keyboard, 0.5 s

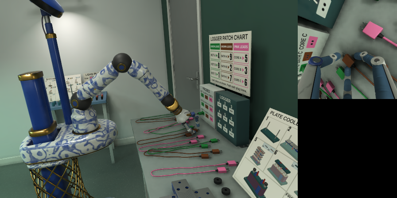R 215 524 1175, 58 80 13, -79 60 -16, 40, tips 0 -28 147, 24 14 146, -24 15 147. Base. Camera 547, -3 26 97, 99 10 0

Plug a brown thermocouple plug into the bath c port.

> f1 w1 x28 thumb 0 15 0 index -13 -8 0 middle 17 -13 -3
